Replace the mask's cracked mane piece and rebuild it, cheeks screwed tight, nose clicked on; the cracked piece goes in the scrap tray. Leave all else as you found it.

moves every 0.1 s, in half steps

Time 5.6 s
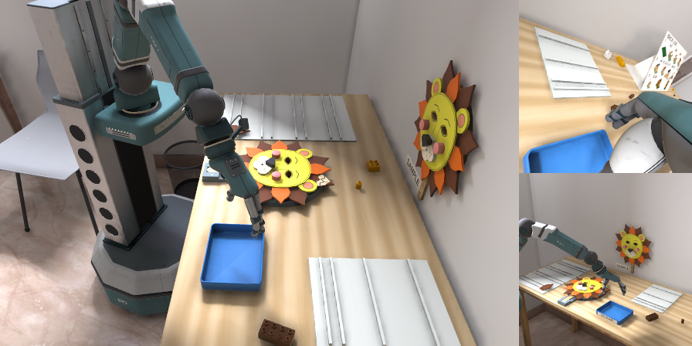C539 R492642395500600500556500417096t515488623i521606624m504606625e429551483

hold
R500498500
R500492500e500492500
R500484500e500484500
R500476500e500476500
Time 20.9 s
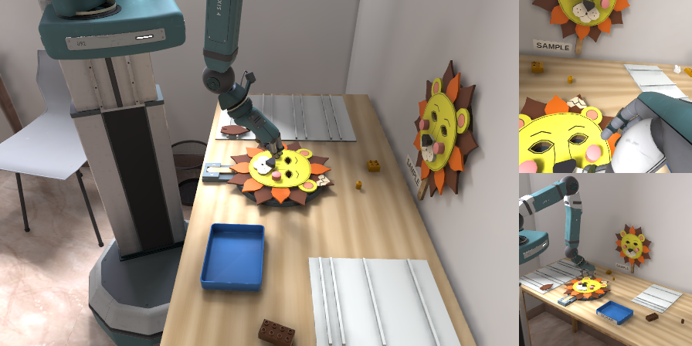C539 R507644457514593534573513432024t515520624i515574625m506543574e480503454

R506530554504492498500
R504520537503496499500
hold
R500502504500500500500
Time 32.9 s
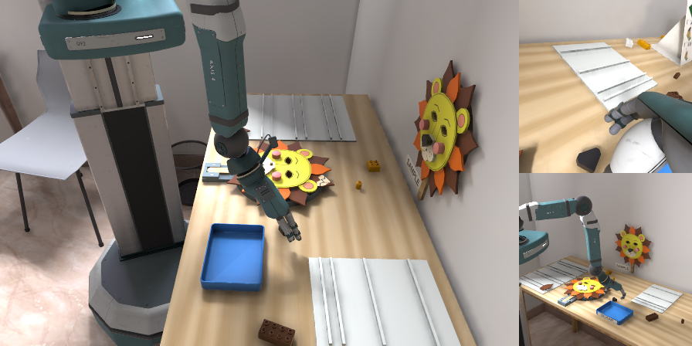C539 R515662409527593526544512411096t515489623i523605624m506598626e473524427

Rm501514500
hold
hold
hold
R501474503t500510502i500492502m500494500
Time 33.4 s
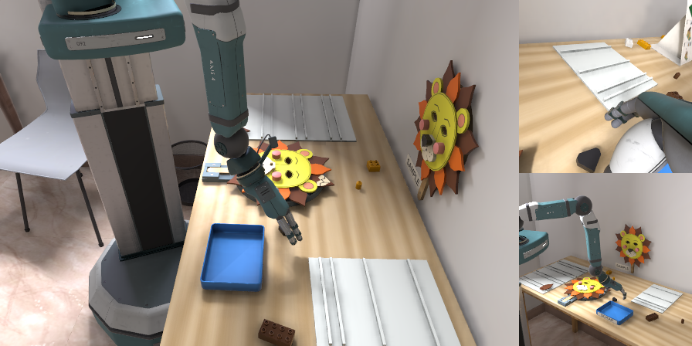C539 R515662409527593526544512411096t515488623i524606624m506606626e473524427

R501452510499496502500t500511502i500490502m500488500
R503452532496486502500
R502470557491476504500t500505500i500495500m500496500
R502486573490468506500t500504500i500497500m500496500
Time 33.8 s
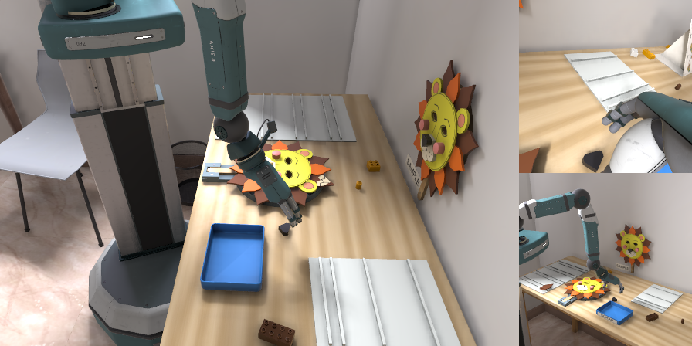C539 R515654415523594525552510415082t515499625i523596626m506595626e474516431

R500494576490466506500t500503500i500497500m500496500
R499498578488466505500t500501500i500501500m500500499
R498498577488466505500t501514500i500494500m500494499
R495500578488466505500t500501500i500497500m500499500
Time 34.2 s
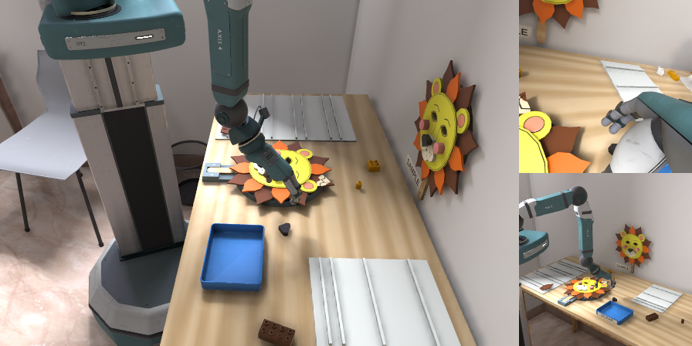C539 R514653430514597522571506429074t515504625i523593626m506592625e478514439

R491500576488466505500t501513500i500494500m500492500
R490500575488466505500t500494500i500501500m500502501
R486500573488466505500m500502500
R484500572487466502500
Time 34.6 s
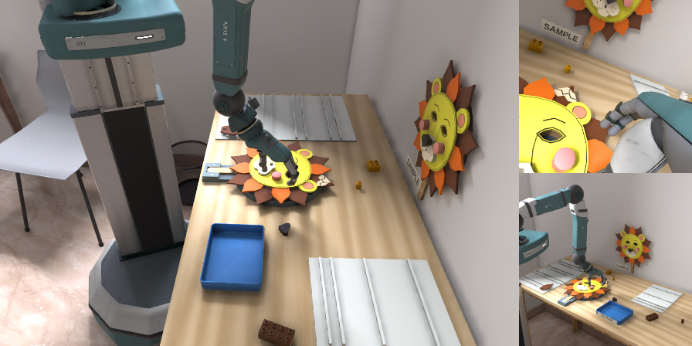C539 R511653444506599515586503449070t515506625i523591626m506590626e482513448

R483500571487466502500
R479500569489466503500
R477498565489468503500
R478498559490470501500
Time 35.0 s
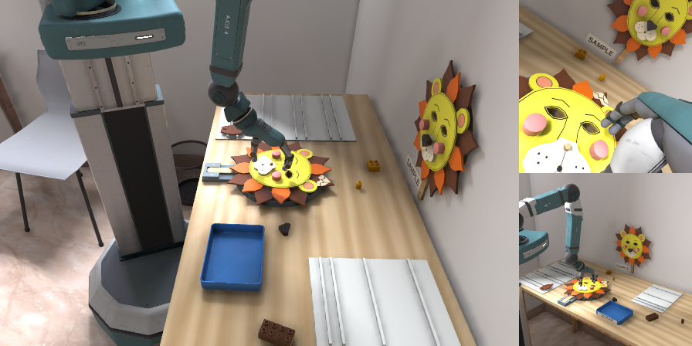C539 R507653458502600507596500471074t515503625i523591626m506591625e484513458

R481502549490474501500
R486510536493480501500
R489518524496488500500
R496514511
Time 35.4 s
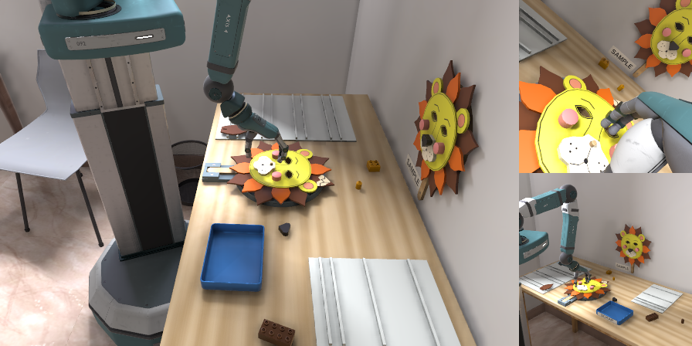C539 R504655465501600501599499485074t515502625i523591626m506591625e486515463

hold
R499500502
hold
hold
hold
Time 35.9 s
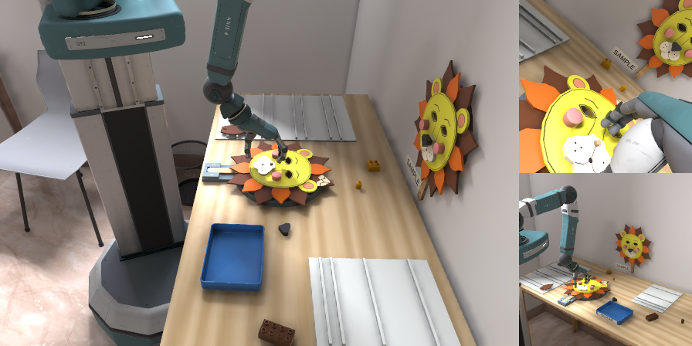C539 R503656466501600501599499485074t515502625i523591626m506591625e486516464

R503514499
R504526498
R504528498
R501522498
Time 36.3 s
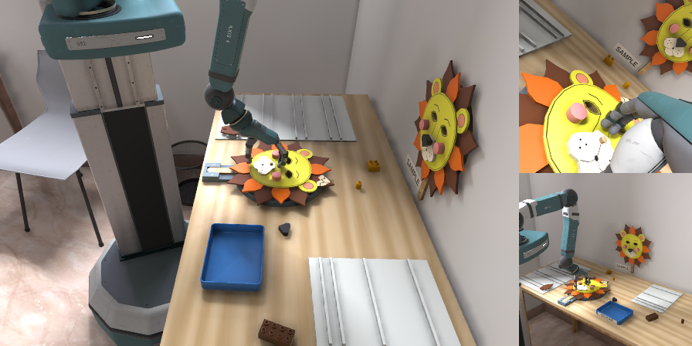C539 R504660465501600501599499485074t515502625i523591626m506591625e487520464

R500512500500500500500
hold
Rt500501500m500499500
Rt500511500i500496500m500494500
Rt501520499i500491500m500489499
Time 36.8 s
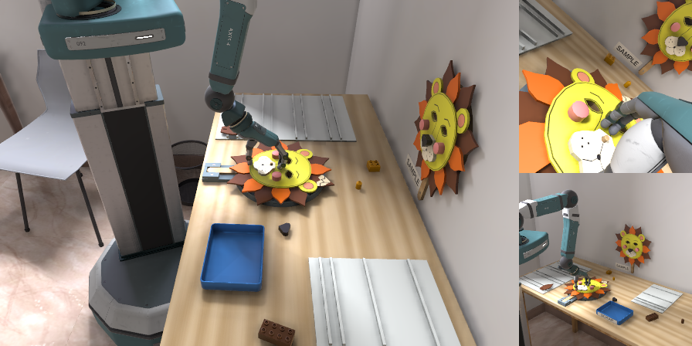C539 R504661465501600501599499485071t515505625i523591626m506591625e487521463

Ri500491500
Ri500493500m500492500
R503504499499500497500t500506500m500493500
R500506500
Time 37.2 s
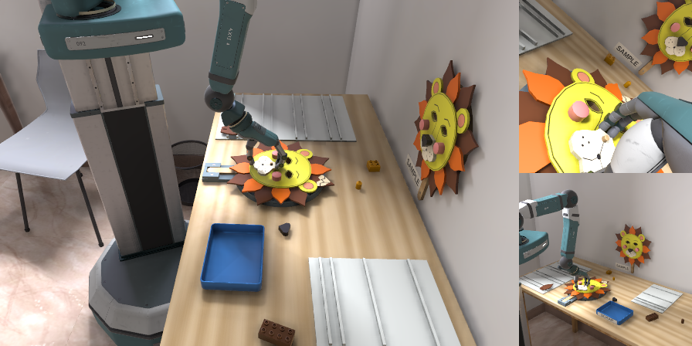C539 R504661465501600501599499485058t516511625i523583626m506584625e487521463

R500506500499500497500t500507499i500498499
hold
R498504499
R498500499
R500490500
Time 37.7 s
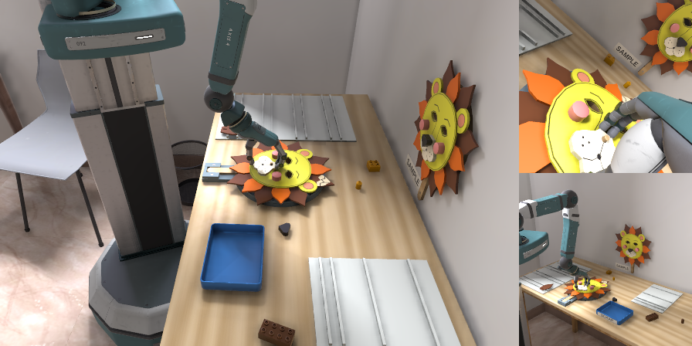C539 R504661465502600501599499485058t516511624i524583625m506584625e487522463

R500478500
R500466500
R500462500
R500474500
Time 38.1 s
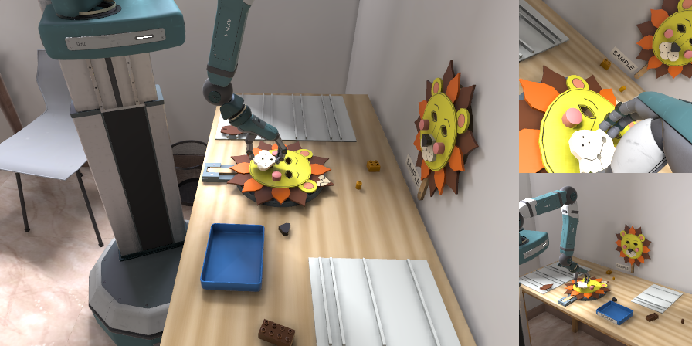C539 R504655465502600501599498485058t516511624i524583625m506584625e486516464

hold
hold
hold
R490496481500506500500
